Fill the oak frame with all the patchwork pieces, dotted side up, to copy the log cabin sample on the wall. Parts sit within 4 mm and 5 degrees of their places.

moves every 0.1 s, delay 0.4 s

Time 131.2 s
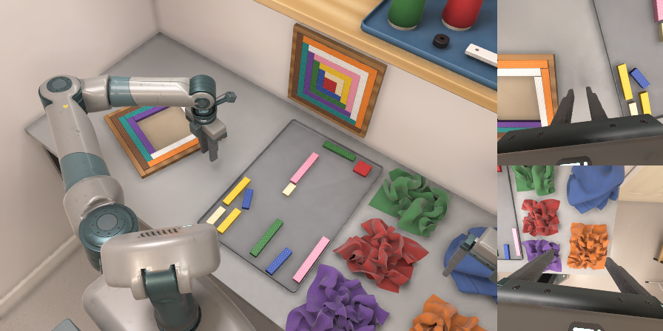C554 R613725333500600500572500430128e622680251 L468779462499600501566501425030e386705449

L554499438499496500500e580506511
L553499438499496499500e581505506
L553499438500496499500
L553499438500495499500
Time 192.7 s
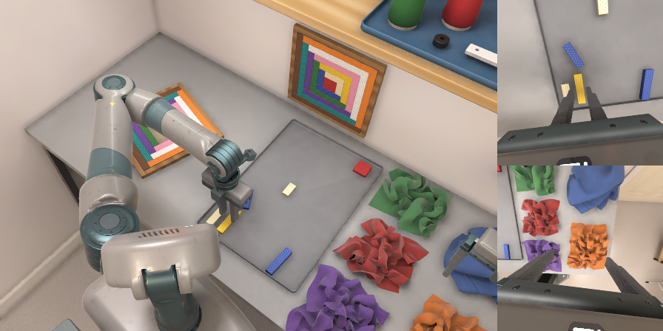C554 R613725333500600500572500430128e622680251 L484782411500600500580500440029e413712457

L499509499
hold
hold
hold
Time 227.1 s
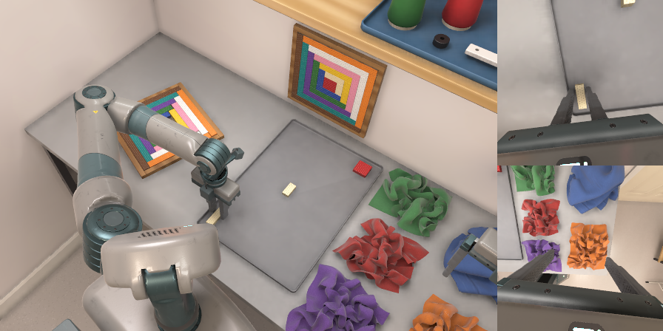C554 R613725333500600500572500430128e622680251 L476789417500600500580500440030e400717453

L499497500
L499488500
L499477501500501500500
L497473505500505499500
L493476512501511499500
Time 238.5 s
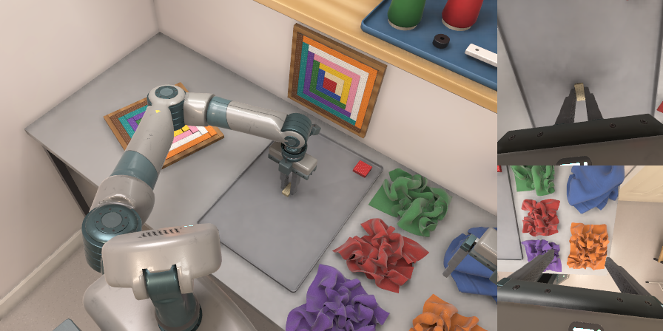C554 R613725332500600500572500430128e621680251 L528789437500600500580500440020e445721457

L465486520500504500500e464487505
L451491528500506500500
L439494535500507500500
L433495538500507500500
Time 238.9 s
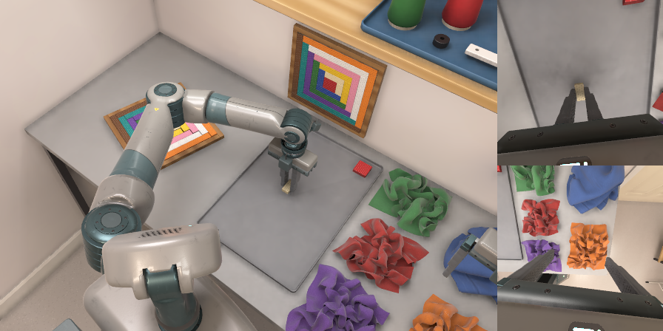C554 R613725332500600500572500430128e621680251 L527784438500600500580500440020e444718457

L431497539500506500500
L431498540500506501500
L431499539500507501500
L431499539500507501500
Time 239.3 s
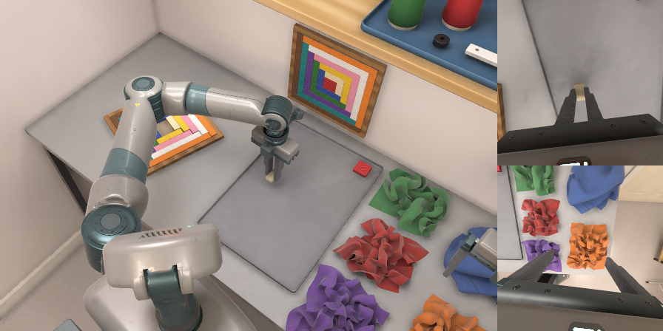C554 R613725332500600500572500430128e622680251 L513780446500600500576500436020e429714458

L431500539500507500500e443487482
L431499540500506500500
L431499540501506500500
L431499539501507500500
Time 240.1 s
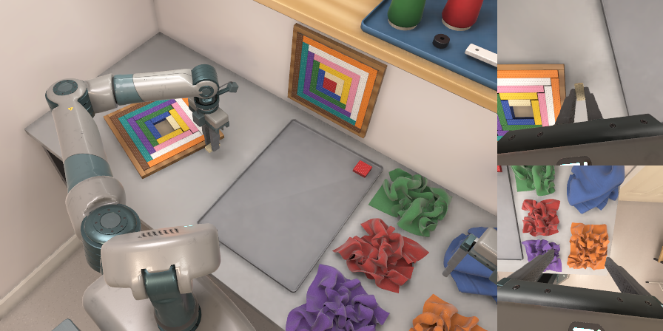C554 R613725333500600500572500430128e622680251 L467779473501600499565499424020e385708448

L455511525
L468511517501503501500
L483508509
hold
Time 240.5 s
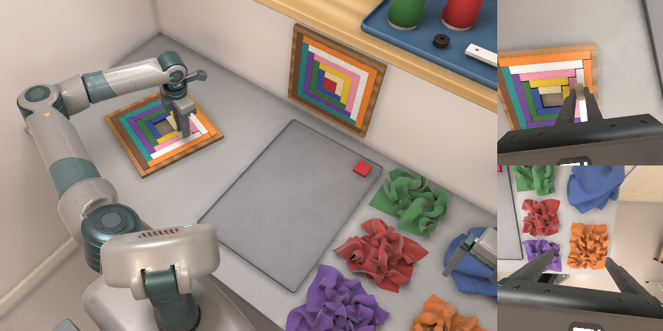C554 R613725333500600500572500430128e622680251 L444780486500600499559499419020e372706441

hold
L500499499
hold
hold
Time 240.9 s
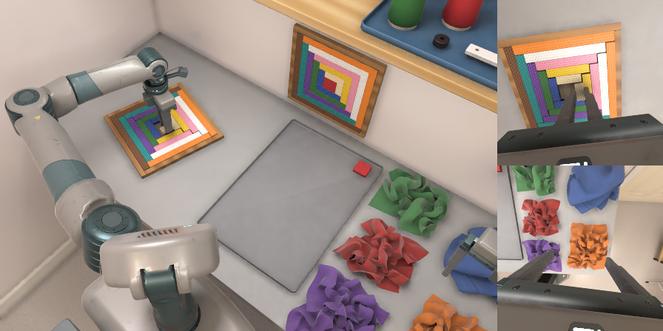C554 R613725333500600500572500430128e622680251 L431784494500600499556499417020e368705438

hold
hold
L501498498
hold
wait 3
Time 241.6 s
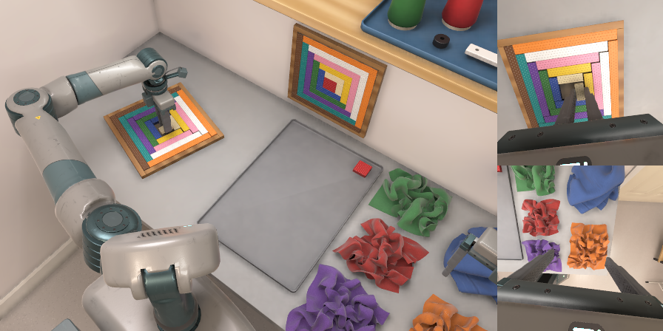C554 R613725333500600500572500430128e622680251 L431784494500600500556500417020e368705438

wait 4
L500501499
L500504499
L500507499
L500509499
L500507498
L500504498
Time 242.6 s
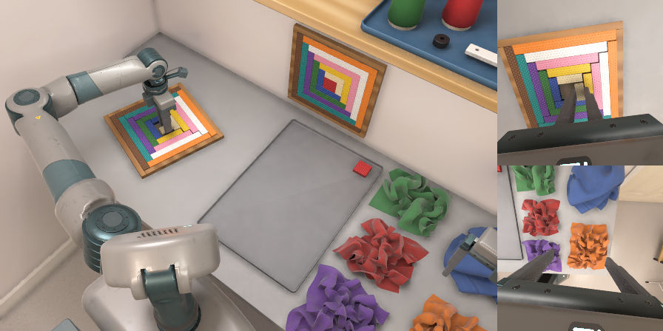C554 R613725333500600500572500430128e622680251 L431784494500600500556500417020e368705438

L501501497
hold
L501499497
hold
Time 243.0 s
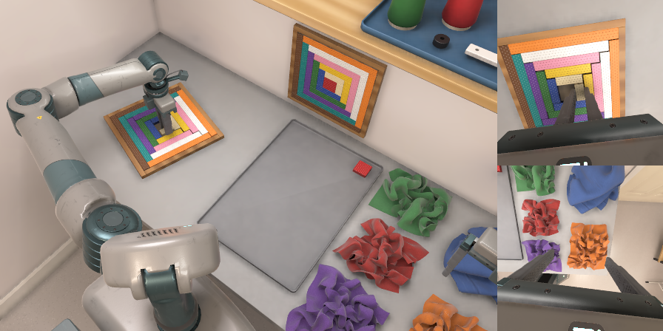C554 R613725333500600500572500430128e622680251 L431787494500600499556500417020e368706438

hold
hold
L500499499500500500532
hold
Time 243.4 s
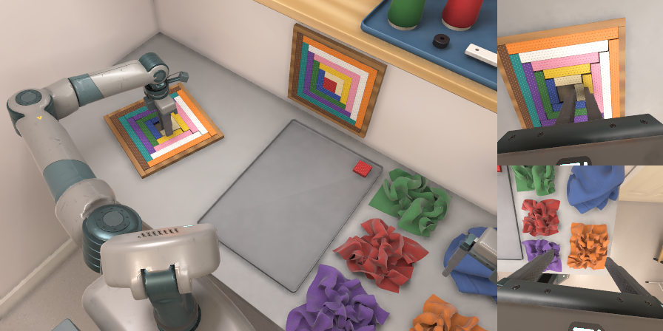C554 R613725333500600500572500430128e622680251 L432788493500600500556500417020e368706438

hold
hold
L500493499
L500484499
L505478498
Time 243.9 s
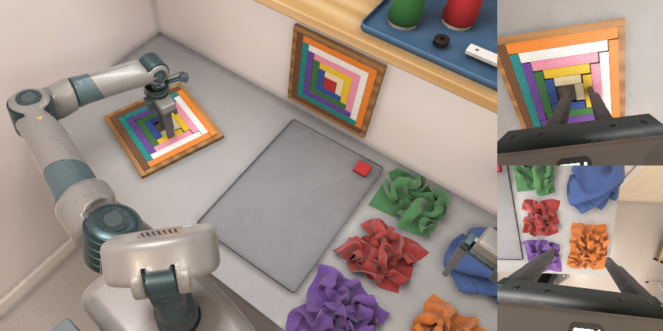C554 R613725333500600500572500430128e622680251 L432788493500600500556500417053e368706438

L513478495501499500500
L530483491500498500500
L548488487500497500500
L565491484500496500500e538507524
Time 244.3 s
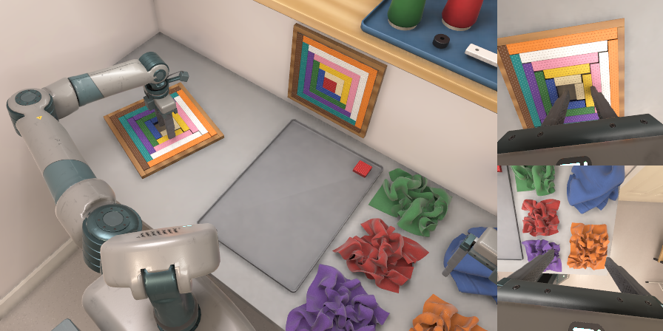C554 R613725333500600500572500430128e622680251 L432787493500600500556500417052e368706438

L574494481500495500500e546505527
L578495479500495500500e554508528
L579497479500495500500e559510527
L580498479500496499500e562509525
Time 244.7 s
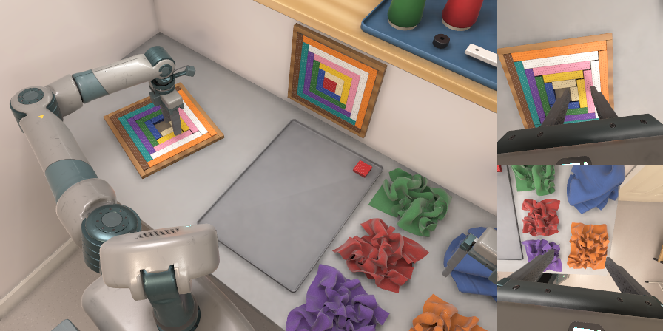C554 R613725333500600500572500430128e622680251 L440780491500600500557500418052e371706441

L580499479500495499500
L580499479500495499500
L580498479500495500500
L579499479500496500500
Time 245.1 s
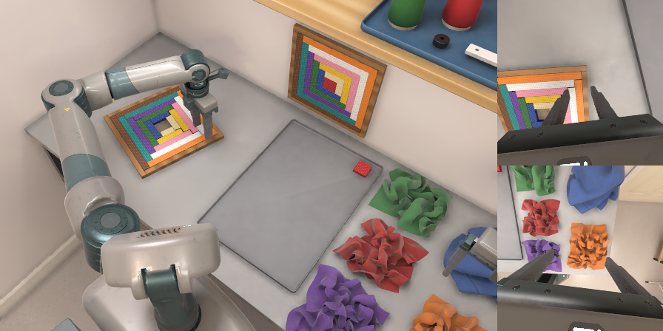C554 R613725333500600500572500430128e622680251 L462779486500600500561500421052e388708450

L579499479500496500500
L579499479500495499500
L580498480501495499500e578502499
L580498480501495499500e578501494
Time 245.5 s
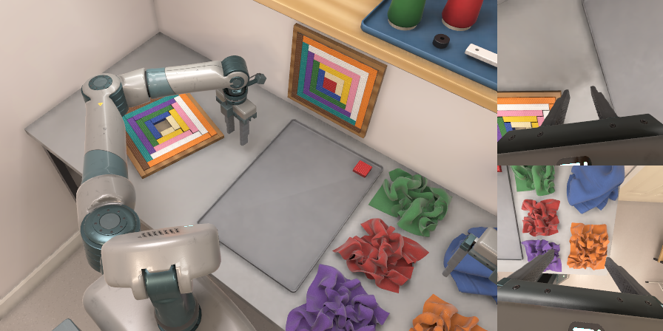C554 R613725333500600500572500430128e622680251 L492779478500600500566500425052e410711457

L579498480501495499500e580498490
L579499479500495499500
L579499479500495499500
L579499479501496499500
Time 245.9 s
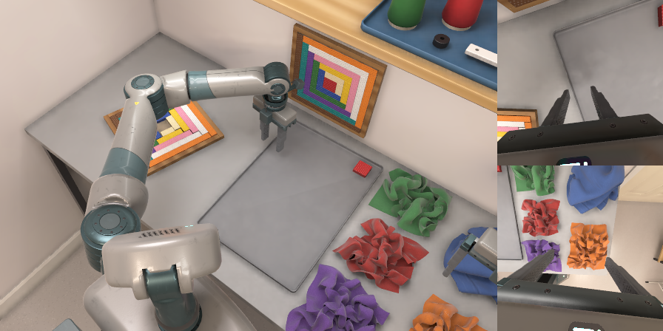C554 R613725333500600500572500430128e621680251 L520779472500600499570500429052e435713458

L579498480501496499500
L576500481501496499500
L571503482501495499500
L559507485
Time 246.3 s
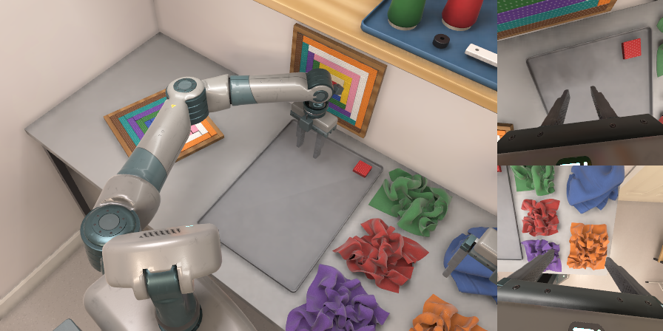C554 R613725332500600500572500430128e621680251 L543779466500600499574500433052e462713454

L543509489501497499500
L526508494
L511505498
hold
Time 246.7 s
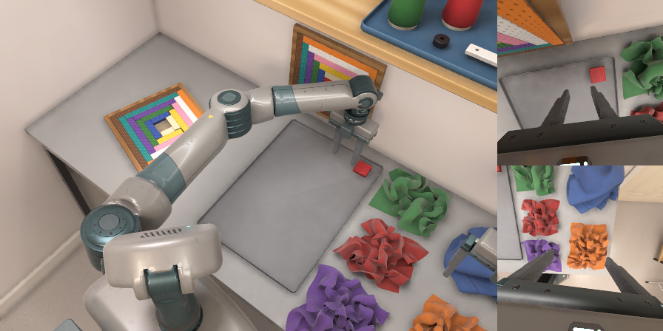C554 R613725332500600500572500430128e621680251 L573779459500600499578500437052e489712442

hold
hold
hold
hold
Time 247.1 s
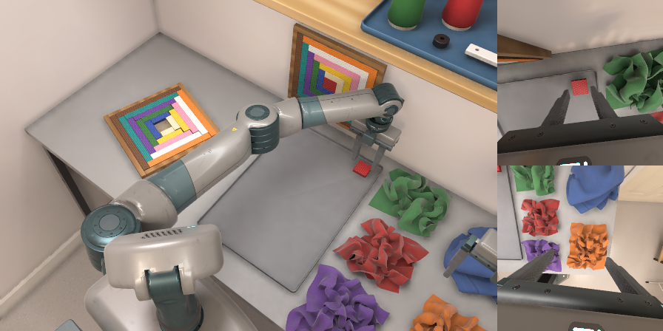C554 R613725332500600500572500430128e621680251 L585782455500600499579500439052e503713431

hold
L498499501
L497499501
hold
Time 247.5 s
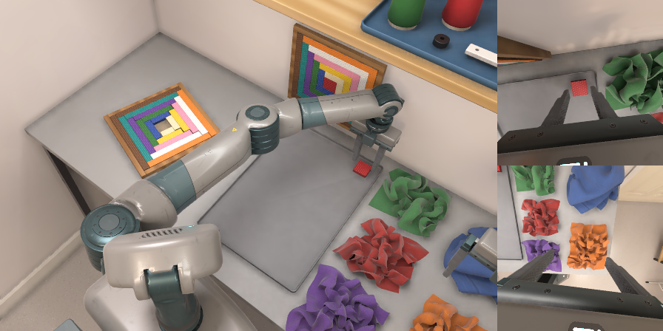C554 R613725332500600500572500430128e621680251 L586782456500600500579500439052e503713431

hold
hold
L498509499
L498517499
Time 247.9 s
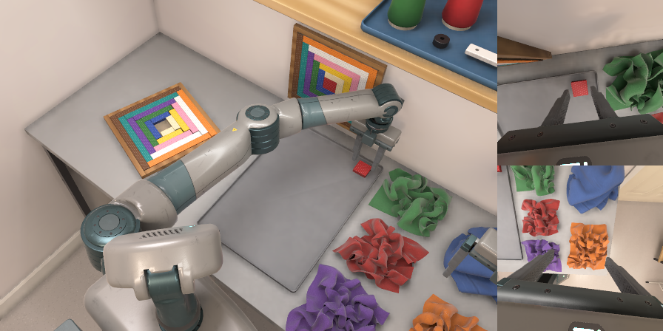C554 R613725332500600500572500430128e621680251 L585782456500600500579500439052e503713431

L498521499
L498516500e506506494
hold
L498503500
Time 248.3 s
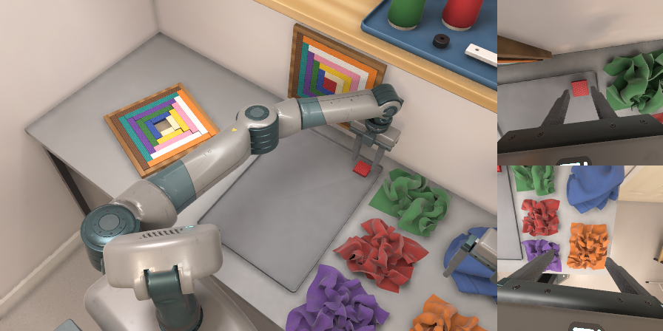C554 R613725332500600500572500430128e621680251 L585783456500600500579500439052e503713432

hold
hold
L498499500500500500460
L498499500500500500460
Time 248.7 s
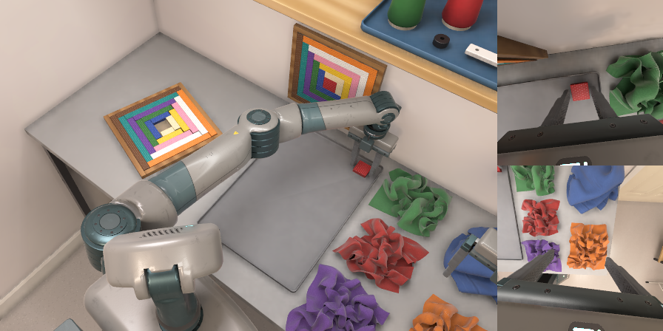C554 R613725332500600500572500430128e621680251 L585789456500600500579500439052e503716431

L498499499500500500460
L498499499500500500490
L498497499500500500490
L498487500500500500490
L497477500
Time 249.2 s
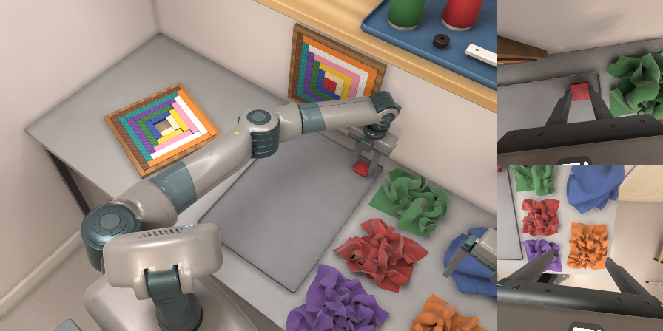C554 R613725332500600500572500430128e621680251 L585789456500600500579500439043e503716431

L490474502
L479478505500501500500
L461484510500503500500
L444489515499504500500e443499540
L431493518499504500500
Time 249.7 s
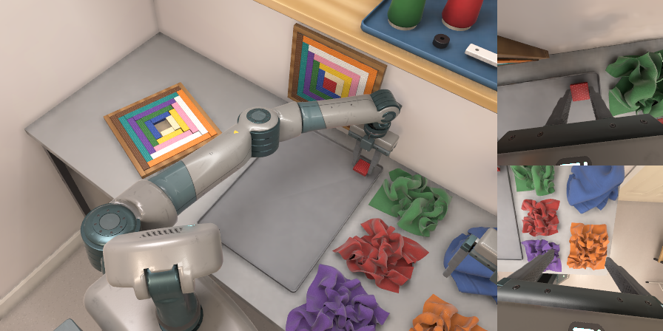C554 R613725332500600500572500430128e621680251 L585786456500600500579500439043e503714431

L424496520499504500500
L423497520499505501500
L422499521499505501500
L422499521499505501500
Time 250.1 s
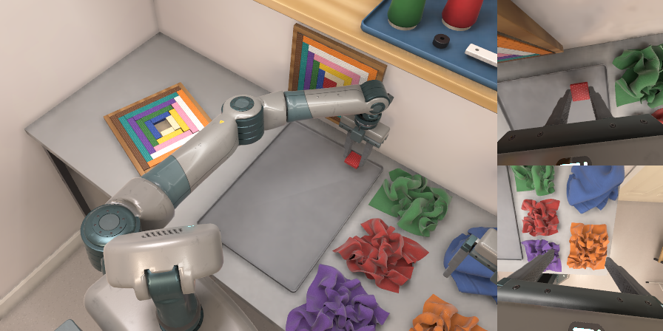C554 R613725332500600500572500430128e621680251 L575780459500600501578500437043e491713441

L422500521499504501500e429499517
L422500521499504501500
L422500521499504501500
L423499521499505500500
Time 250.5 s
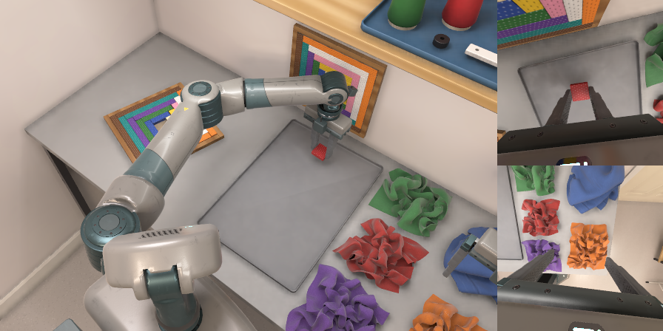C554 R613725332500600500572500430128e621680251 L550779466501600501574500433042e465713453

L423499521499505500500
L423499521500505500500
L423499520500504501500e436494493
L423499520500504501500e438492490
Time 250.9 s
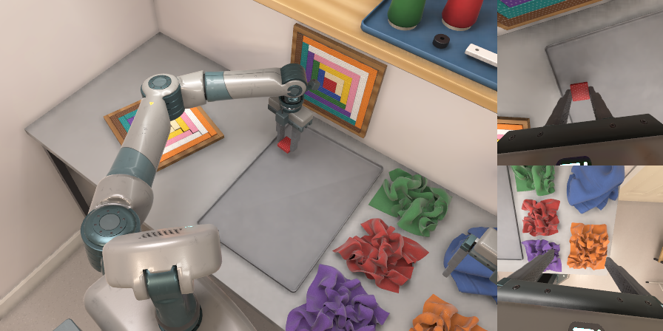C554 R613725332500600500572500430128e621680251 L524779473500600501571500429042e440713458

L424499520500505501500e440491487
L424499521500505500500e443492485
L424499521500505500500
L423499520500504501500
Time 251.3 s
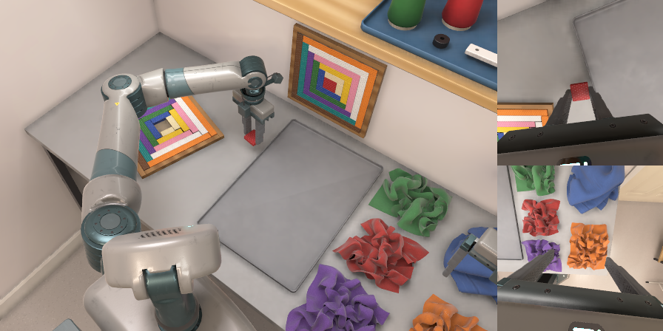C554 R613725333500600500572500430128e621680251 L498779480501600500567500425042e415712457

L423499520500504501500
L424499520500504501500
L425499520500504500500
L429503519500504500500
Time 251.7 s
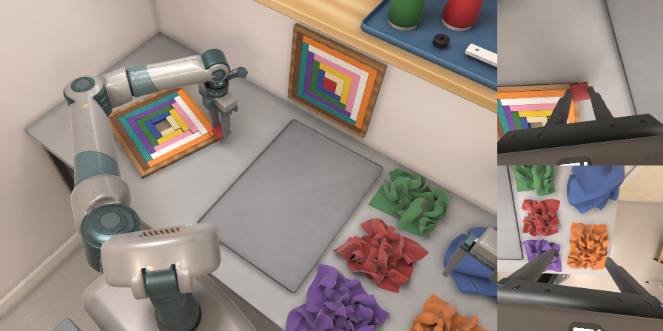C554 R613725333500600500572500430128e622680251 L473779488501600500562500422042e395709452

L436507517501504500500
L450510514501503501500
L465511509501502501500
L481508505
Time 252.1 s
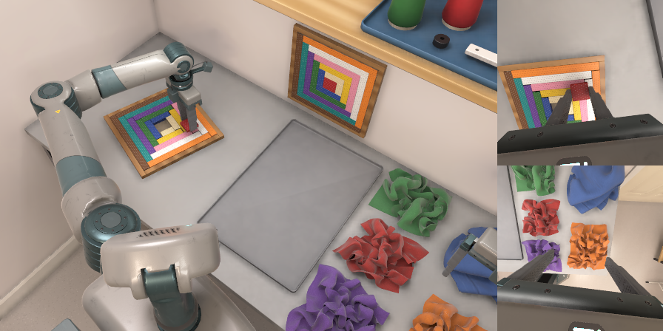C554 R613725333500600500572500430128e622680251 L450779494500600500559500419042e378707445

L491504501
hold
hold
hold
